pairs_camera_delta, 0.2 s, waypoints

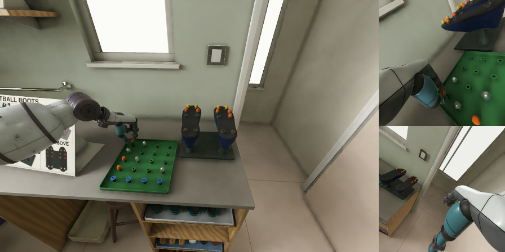R 449 -82 190, 0 81 59, 5 -59 81, 119, tips 21 -14 152, 30 130 154, 6 130 155. L -279 61 703, 0 80 60, -57 49 -66, 1, tips 21 -43 153, 24 -73 155, 9 -55 79. Base. Head 3 36. Camera 514, 0 -81 -59

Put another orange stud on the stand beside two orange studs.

R: position x=+0 y=+0 z=+0 thumb thumb_x=+0 thumb_y=+0 thumb_z=+0 index index_x=+0 index_y=+0 index_z=+0 | L: position x=+20 y=-29 z=-19 rotation rx=+0.0 ry=+1.2 rz=+0.8 grip=-1 thumb thumb_x=+3 thumb_y=-15 thumb_z=-5 index index_x=+3 index_y=+16 index_z=-5 middle middle_x=+0 middle_y=+0 middle_z=+0 | base forward=+0 left=+0 turn_left=+0.0
